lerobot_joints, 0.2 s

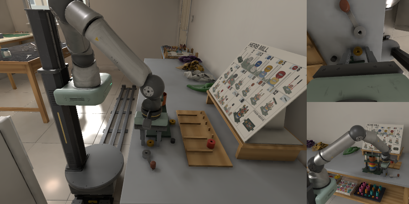R joints 77 51 40 96 -41 49 -105, 403 -413 815, 0 0 -100, -100 6 0, 46. Torso joints 483. Base. Camera 398 -891 1240, 2 88 -47, 100 -1 3
{"j1.pos": 76.7, "j2.pos": 50.5, "j3.pos": 40.4, "j4.pos": 96.3, "j5.pos": -41.4, "j6.pos": 49.2, "j7.pos": -104.8, "grip.pos": 41, "t1.pos": 483.1, "forward.pos": 0.0, "left.pos": 0.0, "turn_left.pos": 0.0}

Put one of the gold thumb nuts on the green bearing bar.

{"j1.pos": 76.7, "j2.pos": 50.5, "j3.pos": 40.4, "j4.pos": 96.3, "j5.pos": -41.4, "j6.pos": 49.2, "j7.pos": -104.8, "grip.pos": 17, "t1.pos": 483.1, "forward.pos": 0.0, "left.pos": 0.0, "turn_left.pos": 0.0}
